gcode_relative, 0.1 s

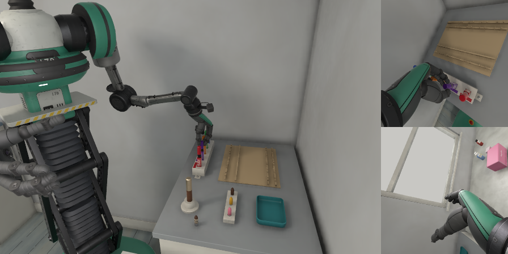R 536 -149 435, 59 79 17, 79 -53 -31, 96, tips 15 -12 123, 21 106 124, 4 106 125, -13 107 122, -28 104 102. L 309 447 114, -1 -28 -96, -5 -96 28, 13, tips 14 -33 124, 24 -60 126, 6 -61 125, -10 -40 66, -22 -39 60. Base. Camera 931 -231 610, -65 64 -42, 71 70 -4

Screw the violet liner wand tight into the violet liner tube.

T2 G91 G1 X0.0 Y0.0 Z0.0 A-0.1 B-0.2 C-8.1 S0.0
T2 M100 (thumb) 1.3 -11.2 -3.9
T2 M100 (index) -0.9 5.5 -1.9
T2 M100 (middle) -0.6 5.6 -2.0
T2 M100 (ring) 0.2 -0.6 -2.3
T2 M100 (little) 0.7 -0.4 -2.2
